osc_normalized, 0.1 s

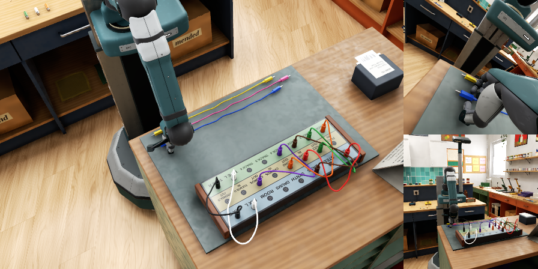R 448 -20 6, -2 -12 -99, -99 15 0, 13, tips 17 27 106, 17 67 108, 6 43 75. Base. Camera 1245 -135 1147, -56 16 -81, 38 92 -7

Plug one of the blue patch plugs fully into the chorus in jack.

[0.000, 0.000, 0.000, 0.000, 0.000, 0.000, 0.71, 0.000, 0.000, 0.000, 0.000, 0.000, 0.000, 0.000, 0.000, 0.000, 0.000, 0.000, 0.000]
